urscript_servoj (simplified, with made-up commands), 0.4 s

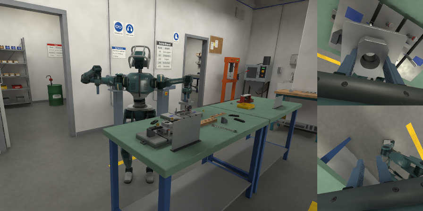R joints 121 84 -94 122 -72 110 118, 318 -361 223, 0 0 -100, -97 -24 0, 26. L joints 71 109 -61 125 -78 97 69, 259 458 158, -1 0 -100, 78 -62 -1, 52. Torso joints 399. Base. Camera 1966 80 502, -97 6 -23, 6 100 3
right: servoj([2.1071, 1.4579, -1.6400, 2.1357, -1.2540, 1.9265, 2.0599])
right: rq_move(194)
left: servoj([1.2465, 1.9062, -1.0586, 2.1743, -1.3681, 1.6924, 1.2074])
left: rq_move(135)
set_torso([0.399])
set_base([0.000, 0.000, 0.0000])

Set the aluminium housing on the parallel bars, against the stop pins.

right: servoj([2.1079, 1.4615, -1.6394, 2.1383, -1.2536, 1.9267, 2.0593])
left: servoj([1.1981, 1.6935, -1.0171, 2.2011, -1.4205, 1.7005, 1.2018])
left: rq_move(158)
set_base([0.000, 0.000, -0.0001])
